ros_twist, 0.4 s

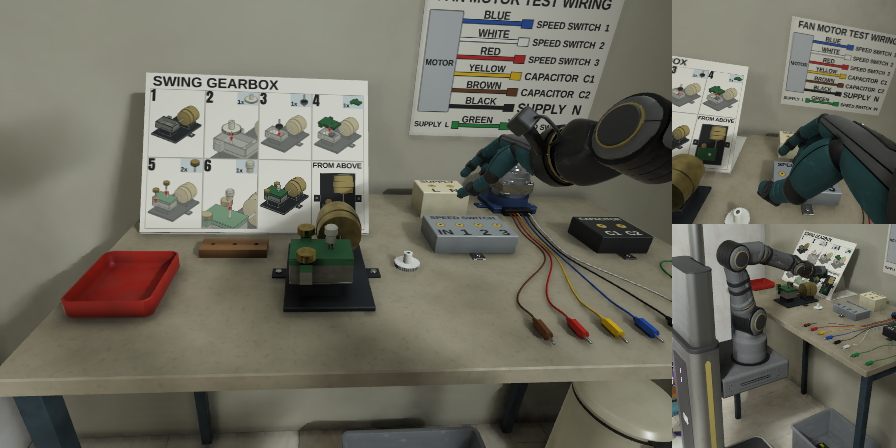R 458 100 1016, 44 54 -72, 89 -36 27, 23, tips 13 14 105, 13 64 106, 5 37 62. Base. Camera -33 319 1179, 90 -8 -42, -7 -100 4

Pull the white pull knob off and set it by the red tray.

twist: {linear: {x: -0.046, y: 0.192, z: -0.015}, angular: {x: -0.04, y: 0.40, z: 0.57}}
gripper: {position: 0.000}
thumb: {thumb_x: 0.003, thumb_y: 0.047, thumb_z: -0.016}
index: {index_x: 0.006, index_y: -0.052, index_z: -0.019}
middle: {middle_x: 0.000, middle_y: -0.002, middle_z: -0.003}
cmd_vel: {linear: {x: 0.000, y: 0.000}, angular: {z: 0.000}}
